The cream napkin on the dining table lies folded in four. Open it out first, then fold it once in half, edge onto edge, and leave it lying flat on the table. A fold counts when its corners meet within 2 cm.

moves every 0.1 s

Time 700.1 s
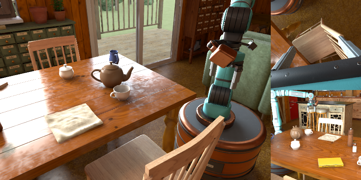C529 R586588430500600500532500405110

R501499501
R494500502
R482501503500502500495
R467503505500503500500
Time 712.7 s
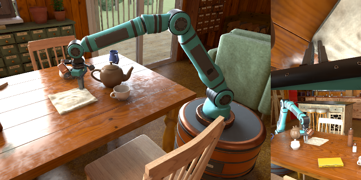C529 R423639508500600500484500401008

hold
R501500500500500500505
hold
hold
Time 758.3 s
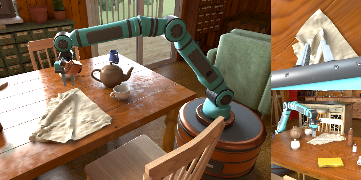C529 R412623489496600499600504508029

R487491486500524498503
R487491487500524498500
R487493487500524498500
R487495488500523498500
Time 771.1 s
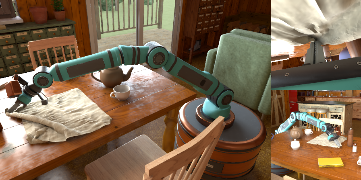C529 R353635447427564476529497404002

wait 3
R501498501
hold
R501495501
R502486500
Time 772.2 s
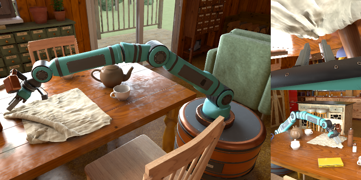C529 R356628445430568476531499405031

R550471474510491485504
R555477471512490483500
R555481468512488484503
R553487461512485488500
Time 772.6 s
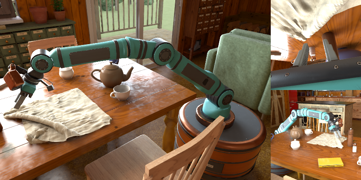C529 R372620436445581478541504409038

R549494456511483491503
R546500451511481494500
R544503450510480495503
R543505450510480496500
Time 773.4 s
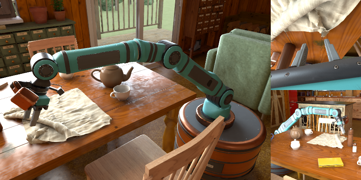C529 R397620408463591480572515432044

hold
hold
hold
hold
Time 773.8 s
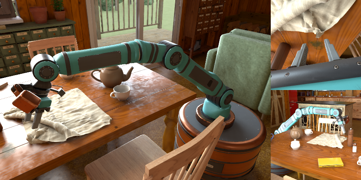C529 R400621405465591480575515436044

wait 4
R500498502
hold
hold
hold
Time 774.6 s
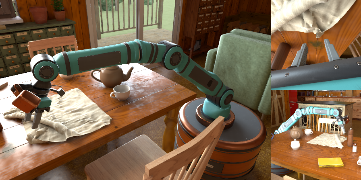C529 R399621405465591480575515436044

R500502500499503499500
R500507498497507499500
R500513496495511498500
R499517494493515498500
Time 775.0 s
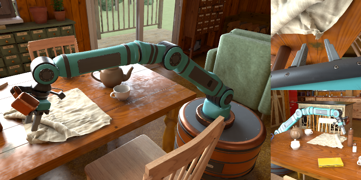C529 R399624404465591480570512430044

R498520493493516498500
R496523492493515498500
R494525493
R493524495
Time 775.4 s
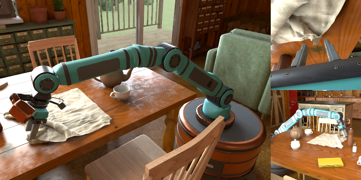C529 R398632401463591479560506420044

R495516497499502500500
R497508499
hold
R500499501500500500476
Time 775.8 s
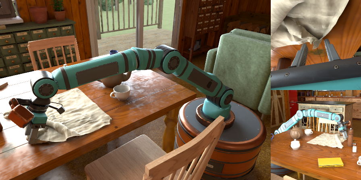C529 R396635401463591479559505419043

hold
hold
hold
R501498501500500500490
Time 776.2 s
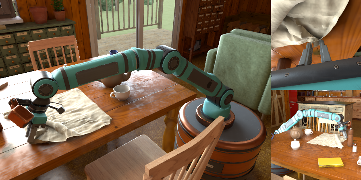C529 R396635401463591479559505419010

R501498501500500500490
R501498501500500500495
R501498501500500500495
hold
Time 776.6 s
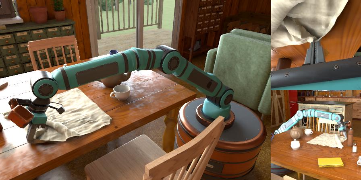C529 R396635401463591479559505419002

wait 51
R502493493498500501500
R503488485497500503500
R505484475495500504500
R507483469494500505500
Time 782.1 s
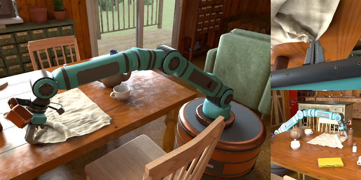C529 R397633397461589477559505419002

R508487464493500506500
R508492461493500507500
R509500461493499507500
R508507463493499507500
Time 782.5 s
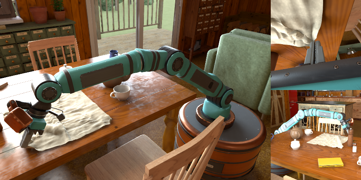C529 R399630384455585471558503419002

R509513467494499506500
R507514474495500505500
R505510484496500503500
R503505492
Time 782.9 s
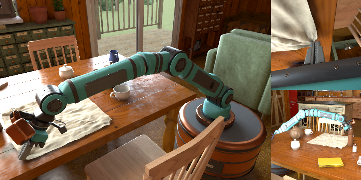C529 R401635375451580466558502419002

hold
hold
hold
hold
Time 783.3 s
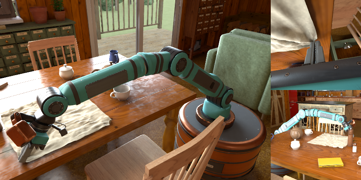C529 R401635374451580465559501419002

R501500500499500502500
R501502499497499503500
R501503499496499504500
R501503499496499504520
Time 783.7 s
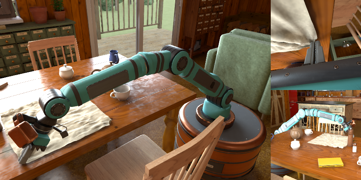C529 R402637374449577463559501419003

R501502500497500503500
hold
hold
hold
hold
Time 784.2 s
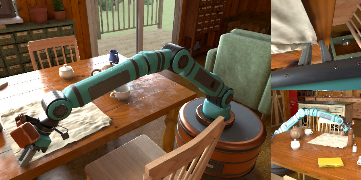C529 R402637373447575461559500419022

R501498500
R502498496
R503499491
R504499487
R504499486
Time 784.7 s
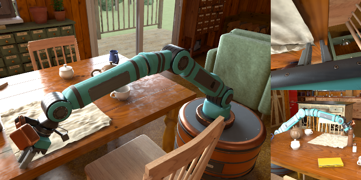C529 R402638371447575461559500419022

R504499487
R503499488
R503499492
hold
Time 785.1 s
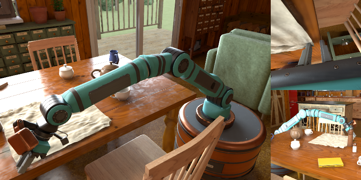C529 R403638367447575462559500419022

R501499499
hold
hold
hold
R501489502
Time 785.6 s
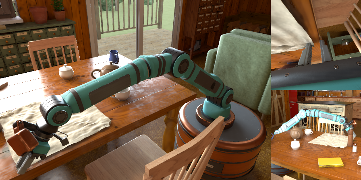C529 R403638366447575461559500419022

R503479504500499499500
R508471511504498497500
R513469520508496493496
R519473529512494490500
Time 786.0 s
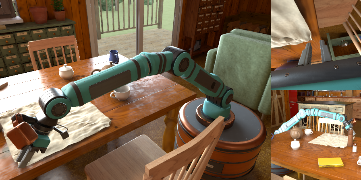C529 R405631369450578463561501420018

R523477535515492488500
R526480539516491487500
R528482542517491487496
R532487544516491487500
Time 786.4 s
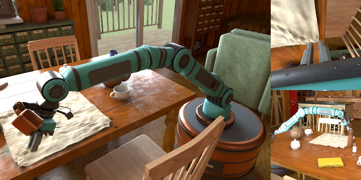C529 R413625380464589473568505427014

R536491546514490489497
R542496547511489490500
R546501548510488491500
R548504549509487492500
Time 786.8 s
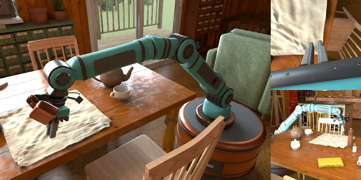C529 R425624394477596482577507436011

R548506549508487492497
R548506549508487492500
R548506549508487492500
R549506548508488492500
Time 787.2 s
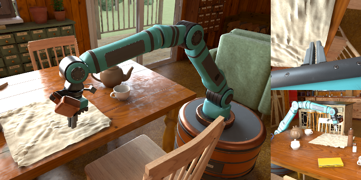C529 R440626409487598488586505448006

R549506548508488493495
R547505547507488493500
R545505545507488493500
R539504540506490494500
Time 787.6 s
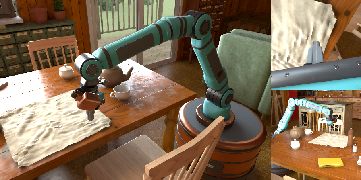C529 R455628423495600495592502461000

R531503533506492495500
R520501522504495496500
hold
R505500505
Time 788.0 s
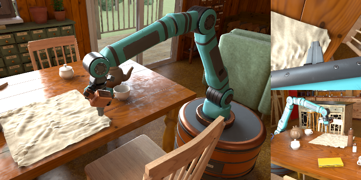C529 R463629431500600499595500467000

hold
hold
hold
R503500498500496500500
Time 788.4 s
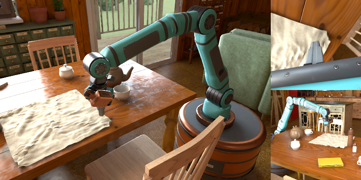C529 R463630432501600500595499468000

R505503496500491501500
R509508493500487501500
R511513492500485501500
R511519494499488500500
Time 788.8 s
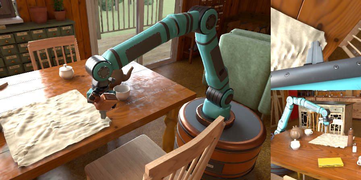C529 R466633429500600500598500481000

R510522496
R512518498
R515511499500499500500
R517503499
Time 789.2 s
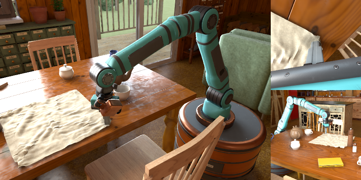C529 R470639428500600500599500485000

R518500499
R516500499
R513501500
R509502501
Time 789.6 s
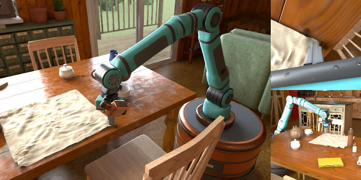C529 R474639428500600500599500485000

hold
hold
hold
hold
R500491500
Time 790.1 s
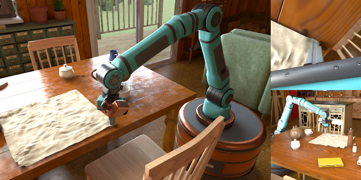C529 R475639428500600500599500485000

R498482499500500500510
R491473496500500500508
R483470494
R477475492500500500504
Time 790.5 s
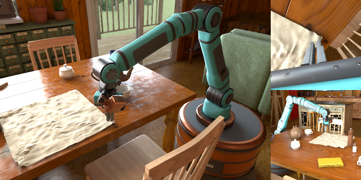C529 R473633427500600500599500485006

R476482492
R483489495
R491493498
hold
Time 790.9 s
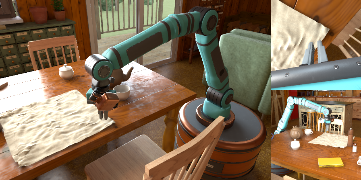C529 R466629424500600500599500485010

hold
hold
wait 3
R495497496500504500504
R489496492500509500500
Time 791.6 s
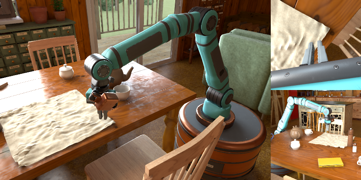C529 R466628424500600500599500483014

R481495485500515500500
R475493481500519500500
R472493478500522500500
R470492476499524500505
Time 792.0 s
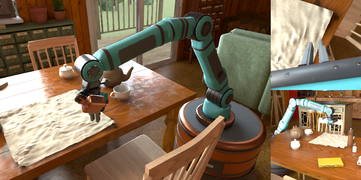C529 R458627417500600500593500463019

R469492476499524501500
R468491475500525501500
R468491475500525501500
R468492475500525500504
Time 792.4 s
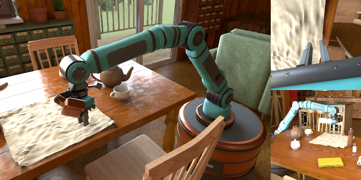C529 R447624409500600500579500439023

R469494475500525500500
R469496475499524501500
R469498474497522505500
R469499474495519509503
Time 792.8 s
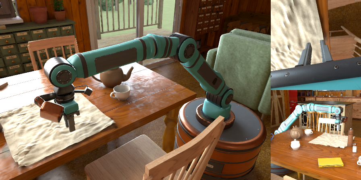C529 R437624401498600499561500421026

R469501474494517514500
R468502474493516517500
R468504474493515519500
R468505474492514519503
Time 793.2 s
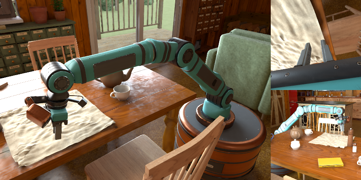C529 R426625392480598494545504411029

R468505475492514520500
R468506475492514520500
R468506475492514520500
R469506474492514520500
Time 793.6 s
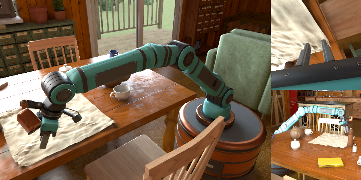C529 R416627384459591491530504405029

R469505475492514520500
R471504476493513519503
R475503480494511517500
R480503484495509514500
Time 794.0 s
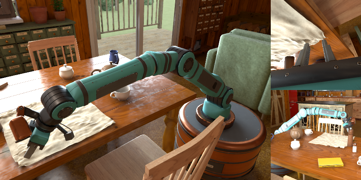C529 R407629377441580492515502401032

R487501490496506509500
hold
hold
hold
